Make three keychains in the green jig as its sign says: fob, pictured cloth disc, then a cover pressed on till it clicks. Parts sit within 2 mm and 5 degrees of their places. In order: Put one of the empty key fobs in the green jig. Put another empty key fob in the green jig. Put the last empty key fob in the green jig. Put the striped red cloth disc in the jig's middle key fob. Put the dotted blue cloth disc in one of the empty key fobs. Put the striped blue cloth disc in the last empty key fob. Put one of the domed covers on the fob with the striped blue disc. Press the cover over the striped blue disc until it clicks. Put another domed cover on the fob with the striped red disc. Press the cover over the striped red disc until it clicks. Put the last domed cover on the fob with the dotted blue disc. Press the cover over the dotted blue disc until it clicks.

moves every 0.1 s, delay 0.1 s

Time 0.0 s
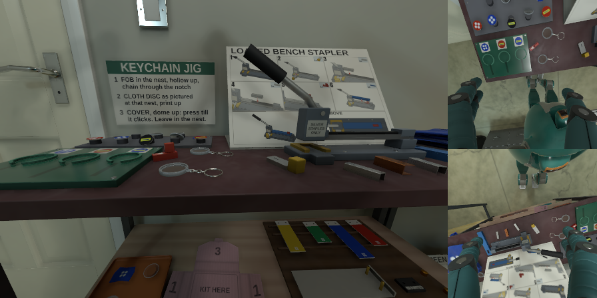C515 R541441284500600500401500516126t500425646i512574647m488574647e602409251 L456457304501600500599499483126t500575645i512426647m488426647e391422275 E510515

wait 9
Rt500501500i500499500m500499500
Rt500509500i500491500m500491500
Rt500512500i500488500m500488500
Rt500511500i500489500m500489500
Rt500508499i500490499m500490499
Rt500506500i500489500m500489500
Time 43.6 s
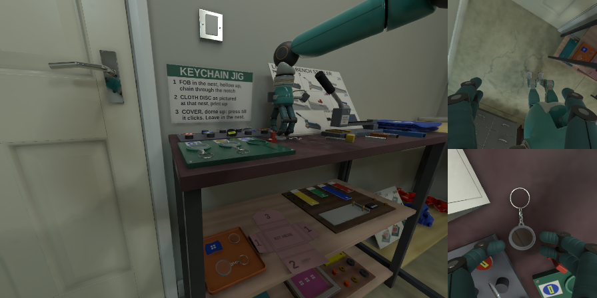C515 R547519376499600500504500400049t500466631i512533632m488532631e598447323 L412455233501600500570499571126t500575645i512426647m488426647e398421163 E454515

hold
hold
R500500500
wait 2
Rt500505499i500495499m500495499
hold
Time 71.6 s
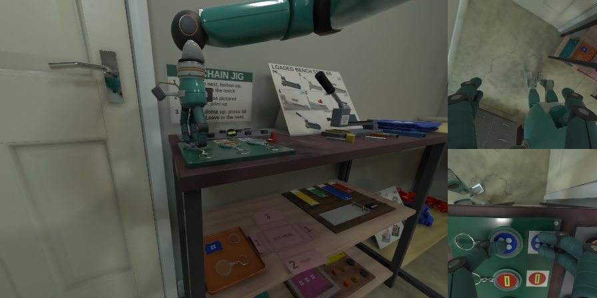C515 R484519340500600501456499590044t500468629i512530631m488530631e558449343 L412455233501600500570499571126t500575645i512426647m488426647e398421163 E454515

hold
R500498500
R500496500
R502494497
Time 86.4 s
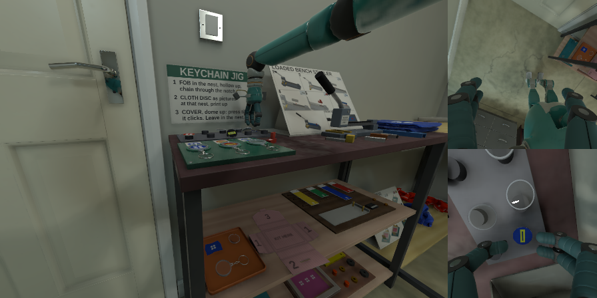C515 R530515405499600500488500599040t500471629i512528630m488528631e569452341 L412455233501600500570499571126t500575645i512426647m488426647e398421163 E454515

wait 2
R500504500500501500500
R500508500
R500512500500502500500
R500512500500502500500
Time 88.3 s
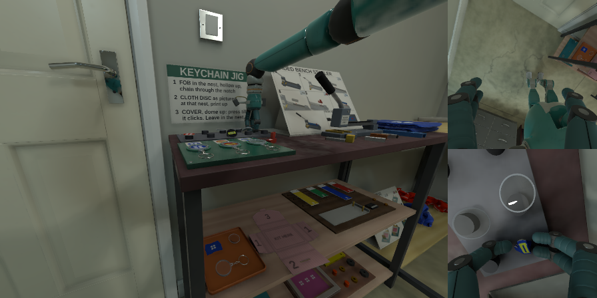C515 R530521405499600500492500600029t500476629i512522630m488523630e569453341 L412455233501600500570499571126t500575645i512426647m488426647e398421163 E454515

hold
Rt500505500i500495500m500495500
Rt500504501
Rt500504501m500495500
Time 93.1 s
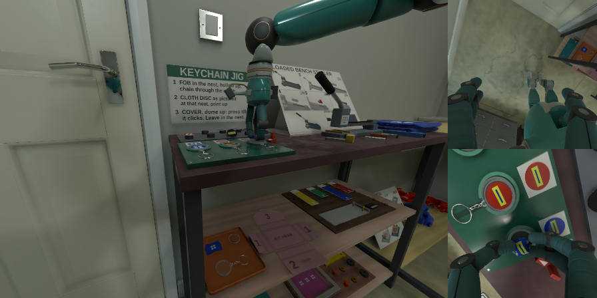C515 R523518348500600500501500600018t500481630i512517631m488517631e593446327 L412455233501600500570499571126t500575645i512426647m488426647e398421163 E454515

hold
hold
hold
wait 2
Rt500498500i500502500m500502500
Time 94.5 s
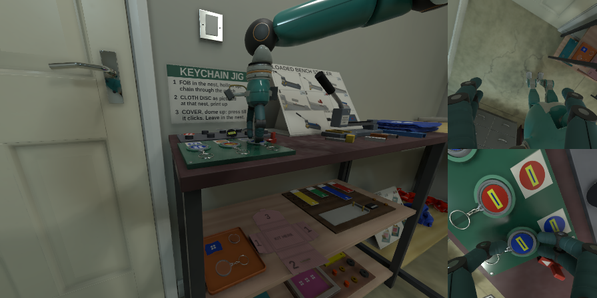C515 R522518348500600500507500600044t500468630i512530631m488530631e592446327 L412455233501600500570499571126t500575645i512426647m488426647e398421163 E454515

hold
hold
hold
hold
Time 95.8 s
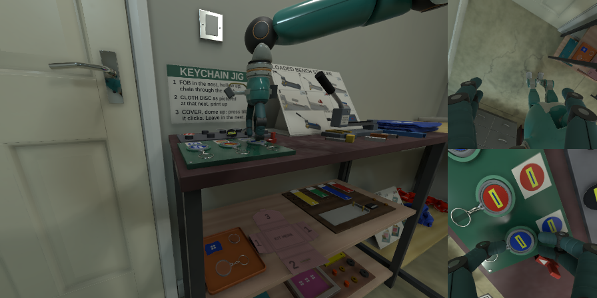C515 R522517349500600500502500600045t500468629i512530631m488530631e592445327 L412455233501600500570499571126t500575645i512426647m488426647e398421163 E454515

R498504513500477500500
R499506509500485500500
R500507504500493500500
R500506501
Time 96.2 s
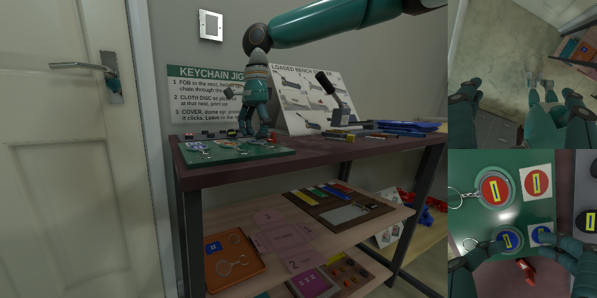C515 R521518354500600500471500596045t500468629i512530631m488530631e591446329 L412455233501600500570499571126t500575645i512426647m488426647e398421163 E454515

R500504500
hold
hold
R501501500500503500500
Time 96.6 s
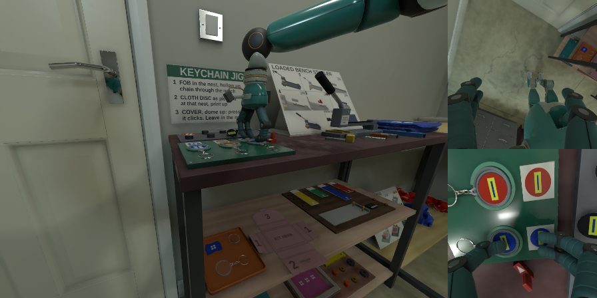C515 R521520355499600500470500595045t500468629i512530631m488530631e590446329 L412455233501600500570499571126t500575645i512426647m488426647e398421163 E454515

R501501500501507500500
R502500501501509500500
R502500501500509500500
R502501501500508500500t500500501
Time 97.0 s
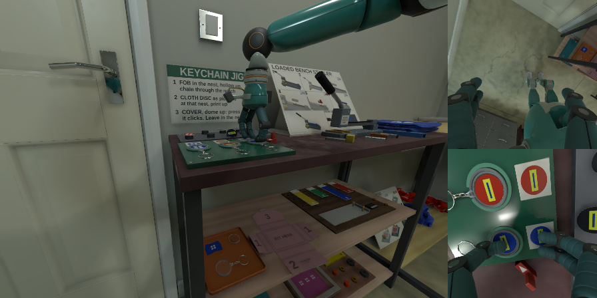C515 R522520355500600501478499597045t500469629i512530631m488530631e590446329 L412455233501600500570499571126t500575645i512426647m488426647e398421163 E454515

R502501500500507500500
hold
hold
Rt500499501
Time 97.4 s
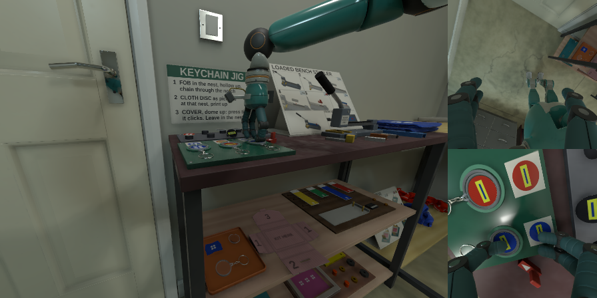C515 R523520355500600500487500599044t500469629i512530631m488530631e591446329 L412455233501600500570499571126t500575645i512426647m488426647e398421163 E454515

hold
hold
R500497500
R500494499500498500500
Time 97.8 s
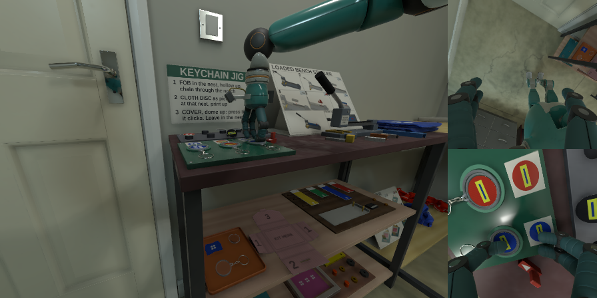C515 R523520355500600500487500599044t500469629i512530631m488530631e591446329 L412455233501600500570499571126t500575645i512426647m488426647e398421163 E454515

R500493495500489500500
R501494490500479500500
R501495487500474500500
R502495487500473500500
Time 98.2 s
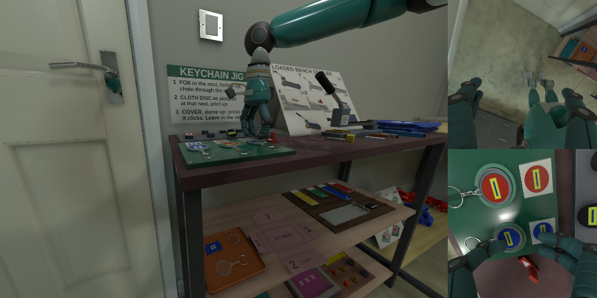C515 R523517353500600500472500596045t500468630i512530631m488530631e592446328 L412455233501600500570499571126t500575645i512426647m488426647e398421163 E454515

R501496490500479500500
R501498494500487500500
R501500497500494500500
hold
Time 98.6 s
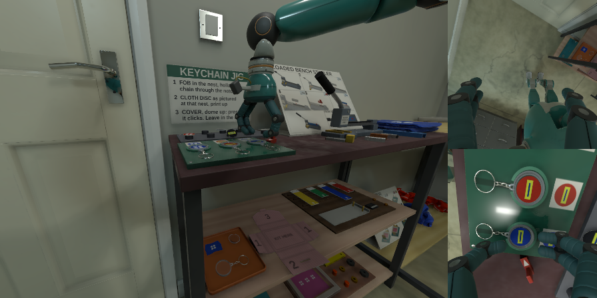C515 R523516349500600501444499583045t500468630i512530631m488530631e594445326 L412455233501600500570499571126t500575645i512426647m488426647e398421163 E454515

R500500500
hold
hold
R497501503
R495502507
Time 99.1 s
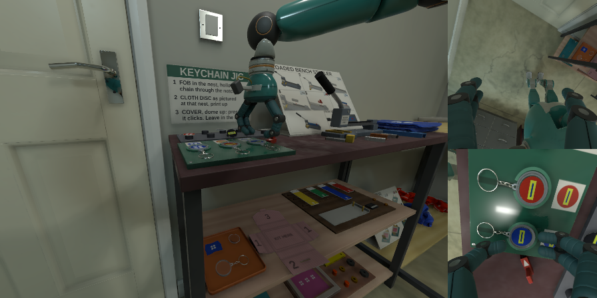C515 R523516348500600501443499582045t500468630i512530631m488530631e594445326 L412455233501600500570499571126t500575645i512426647m488426647e398421163 E454515

R492503511
R491504513
R493506510
R497507505
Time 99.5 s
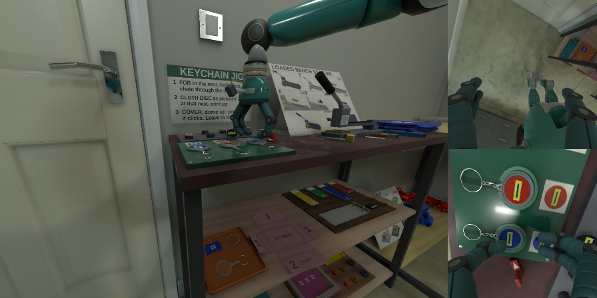C515 R520517353500600500443499582045t500468630i512530631m488530631e590446329 L412455233501600500570499571126t500575645i512426647m488426647e398421163 E454515

R499507501
R500505500
R500503500
Rt500500499
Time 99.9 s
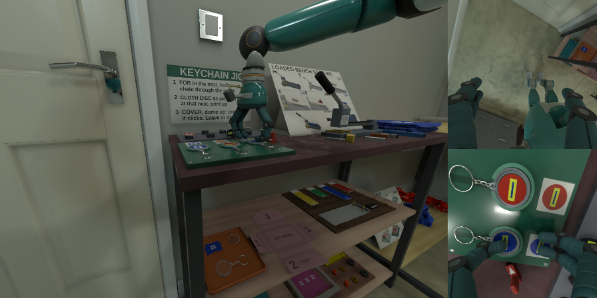C515 R520519354500600501443499582045t500468630i512530631m488530631e589447330 L412455233501600500570499571126t500575645i512426647m488426647e398421163 E454515

hold
hold
hold
R501500500500503500500
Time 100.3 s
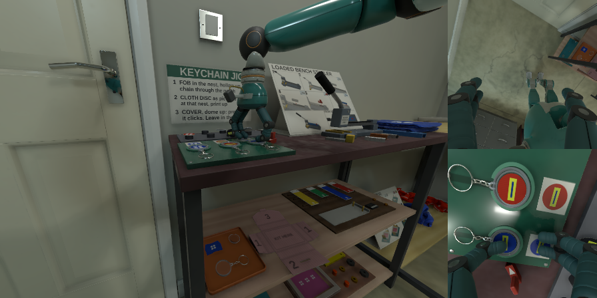C515 R520520354500600501443499582044t500469629i512530631m488530631e589447330 L412455233501600500570499571126t500575645i512426647m488426647e398421163 E454515

R501500501500506500500t500500501
R501500501500508500500
R501500501500508500500
R502500502500509500500
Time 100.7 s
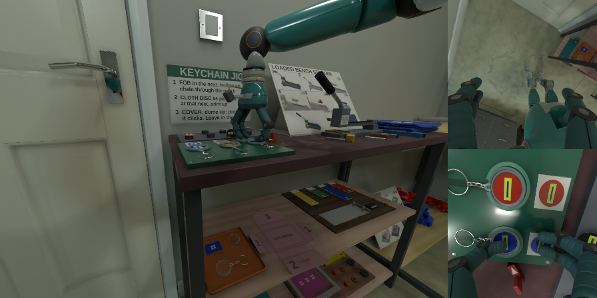C515 R520520354500600500450500587044t500469629i512530631m488530631e589447330 L412455233501600500570499571126t500575645i512426647m488426647e398421163 E454515

R502501502500509500500
R501501501500507500500
R501500501500506500500t500499501
hold
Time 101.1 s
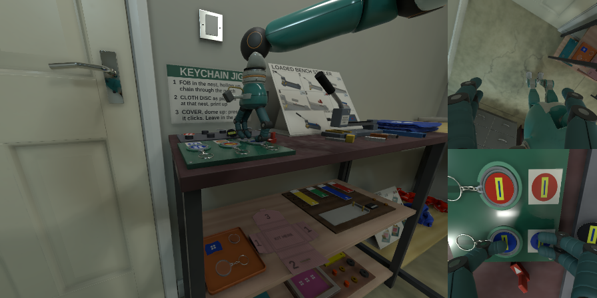C515 R521520355500600500461500592044t500469629i512530631m488530631e589447330 L412455233501600500570499571126t500575645i512426647m488426647e398421163 E454515

hold
R500501500t500499500
hold
hold
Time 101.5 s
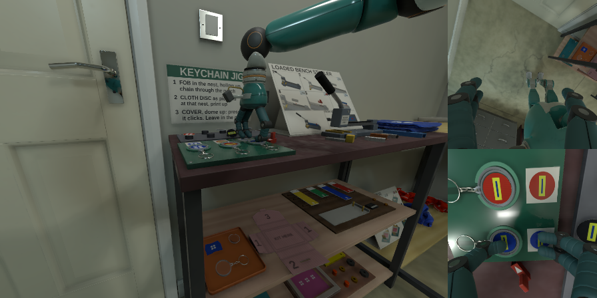C515 R521519355500600500463500593045t500468630i512530631m488530631e590447330 L412455233501600500570499571126t500575645i512426647m488426647e398421163 E454515

R500498500
R500495499500499500500
R501493498500491501500
R502494496500482501500t500501500
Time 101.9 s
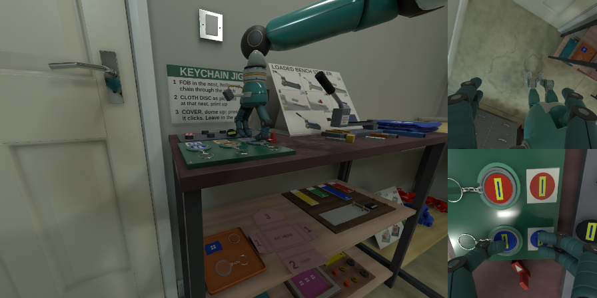C515 R521518354500600500461500592045t500468630i512530631m488530631e590446329 L412455233501600500570499571126t500575645i512426647m488426647e398421163 E454515

R503495493501473500500
R503495492500467500500
R503495492500464500500
R503495492500464500500
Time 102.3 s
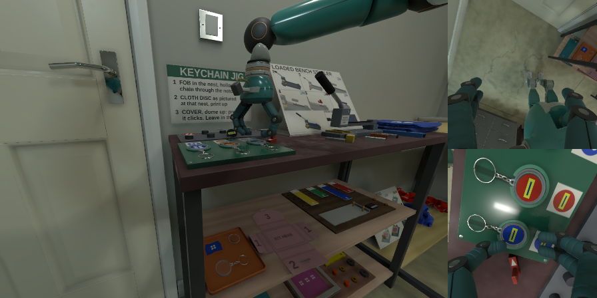C515 R522516352499600500426499568045t500468630i512530631m488530631e592445328 L412455233501600500570499571126t500575645i512426647m488426647e398421163 E454515

R503496492500467499500
R503497494500473499500
R502498496500481500500
R501498497500488500500
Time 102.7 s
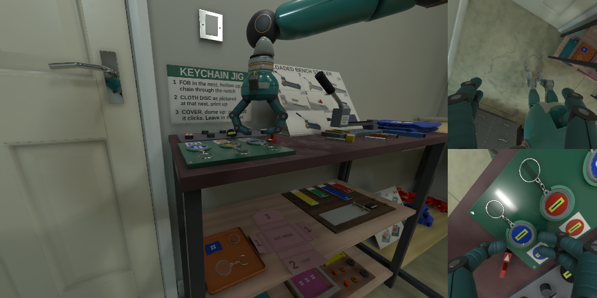C515 R523514349500600501404499529045t500469630i512530631m488530631e593445326 L412455233501600500570499571126t500575645i512426647m488426647e398421163 E454515

R501499498500494500500
hold
hold
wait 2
R500494500t500501500i500499500m500499500
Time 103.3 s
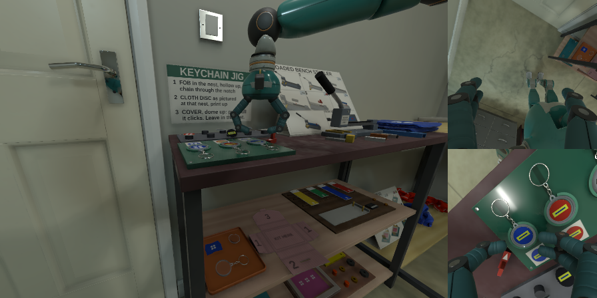C515 R524514348499600501402499522045t500469630i512530631m488530631e594444325 L412455233501600500570499571126t500575645i512426647m488426647e398421163 E454515

R499487503
R497482514
R495483527500499500500
R493490540500498500500
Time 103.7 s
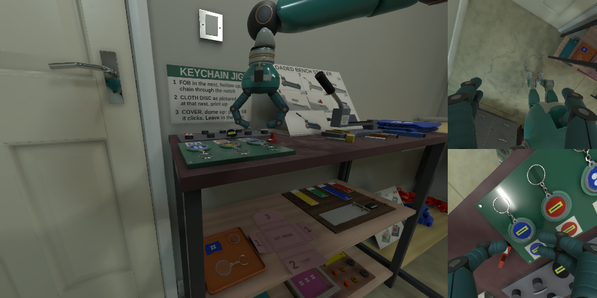C515 R523509350499600501402499522043t500469630i512530631m488530631e594444326 L412455233501600500570499571126t500575645i512426647m488426647e398421163 E454515

R491497549500498500500
R490501553500498500500
R490501553500498500500
R491501553501498500500
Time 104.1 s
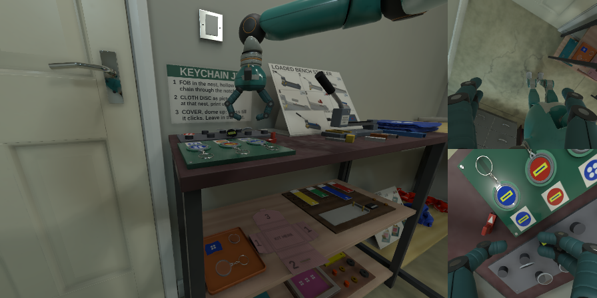C515 R520507370499600500402499519043t500469630i512529631m488530631e585448333 L412455233501600500570499571126t500575645i512426647m488426647e398421163 E454515

R491502552501498500500
R491503550501498499500
R492504545e463509513
R494508535501499500500
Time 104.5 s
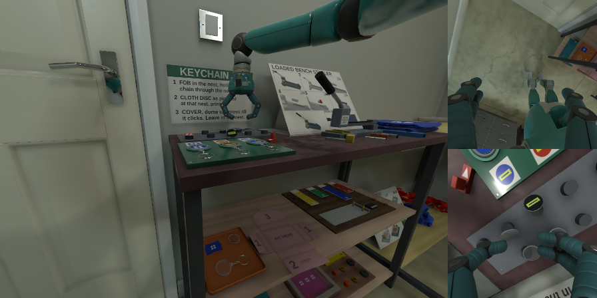C515 R516507392499600499401499516043t500469630i512529631m488530631e570453341 L412455233501600500570499571126t500575645i512426647m488426647e398421163 E454515

R496511525
R498512514501499500500
R499509506
R500505501
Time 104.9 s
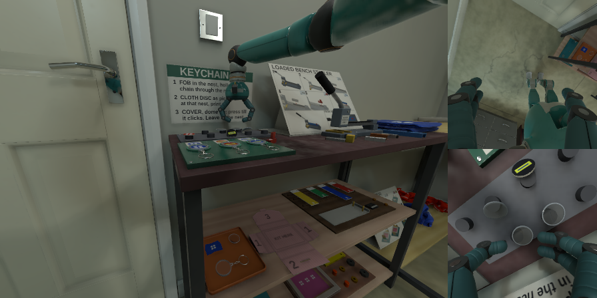C515 R514511403499600499401499514043t500469630i512529631m488530631e560457344 L412455233501600500570499571126t500575645i512426647m488426647e398421163 E454515

hold
hold
hold
hold
R501503500
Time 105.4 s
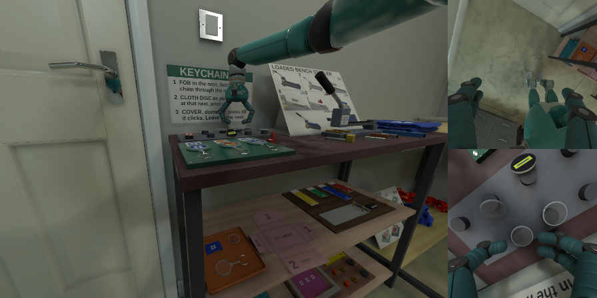C515 R513512403499600500401499514043t500469630i512529631m488530631e560457344 L412455233501600500570499571126t500575645i512426647m488426647e398421163 E454515

R502507499
R502510499
R502511500
R501509500
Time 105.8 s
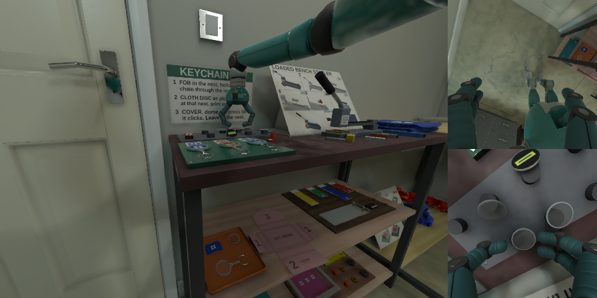C515 R514516403499600500401499514043t500469630i512529631m488530631e561458344 L412455233501600500570499571126t500575645i512426647m488426647e398421163 E454515

R500506500
hold
R500501500
hold
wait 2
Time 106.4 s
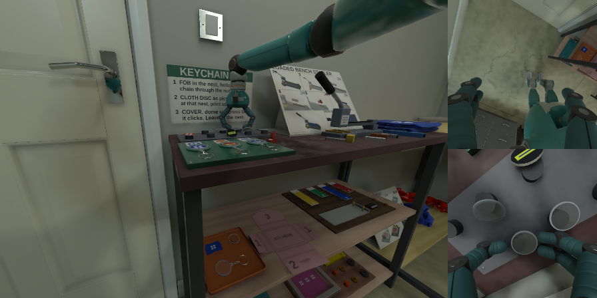C515 R514518403499600500401499514043t500469630i512529631m488530631e561459344 L412455233501600500570499571126t500575645i512426647m488426647e398421163 E454515

R502500499t500506500i500495500m500495500
R504500499
R504500500i500495500m500495500
Rt500503500i500495500m500495500
R500500500t500498500i500499500m500499500
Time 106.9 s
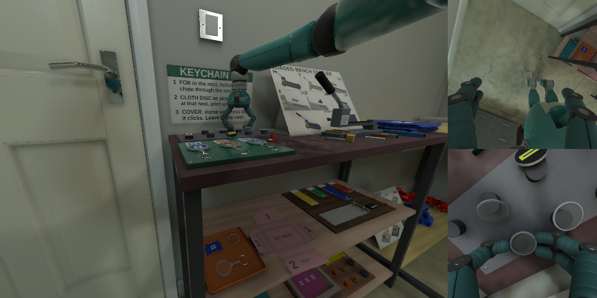C515 R516518403499600500401499514034t500474630i512525631m488525631e562459344 L412455233501600500570499571126t500575645i512426647m488426647e398421163 E454515

Rt500503497i500496498m500495498
Rt500510494i500492496m500491495
R500499500t500513493i500490495m500489495
R500494500t500509496i500494497m500493497
